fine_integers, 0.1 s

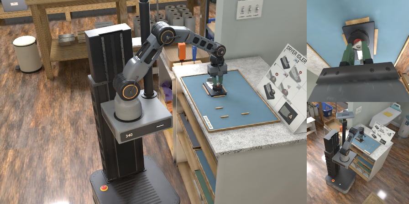R 88 517 78, 8 4 -100, -22 -97 -5, 23. Base. Camera 1506 -466 1076, -77 32 -55, 41 91 -4
8758,51724,7761,-30737,3492,-1091,2251,0,0,0

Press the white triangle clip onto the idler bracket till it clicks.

8741,51738,7500,-30746,3495,-1073,0,5,0,-1
